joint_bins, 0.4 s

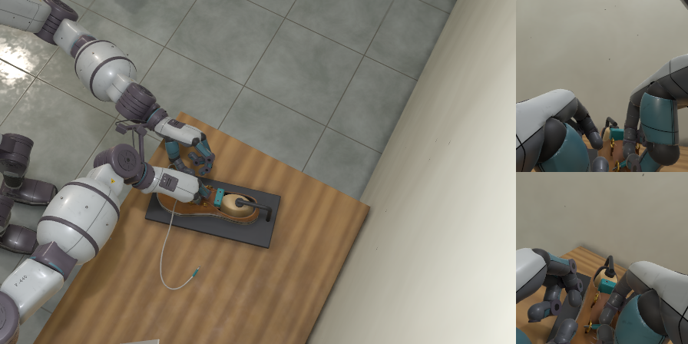R joints 116 38 -108 115 30 -72 109, 749 -42 83, 20 14 -97, 96 -21 17, 0, tips 24 47 133, 28 67 135, 9 55 79. L joints 43 27 -32 113 4 -31 68, 755 6 90, 48 -67 -56, -84 -17 -52, 3, tips 24 -41 134, 26 -75 135, 8 -54 93. Torso joints 430. Base. Camera 935 -516 1613, -2 35 -94, 98 19 5

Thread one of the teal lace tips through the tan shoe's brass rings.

127 128 128 128 127 131 128 0 128 128 128 128 128 128 128 128 128 141 144 114 113 184 156 146 6 128 128 128 128 128 128 128 128 128 129 128 128 128
